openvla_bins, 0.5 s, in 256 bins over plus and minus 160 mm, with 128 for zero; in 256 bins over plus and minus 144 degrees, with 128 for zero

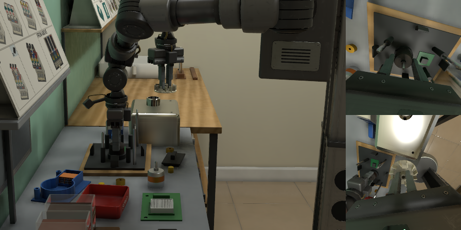R -24 -100 1727, -2 97 26, 85 -12 51, 14. L -173 89 1618, -1 97 26, -2 -26 97, 46. Base. Camera 1333, 2 -97 -26

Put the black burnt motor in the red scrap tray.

128 128 128 128 128 128 18 129 97 118 128 128 128 84 128 128 128
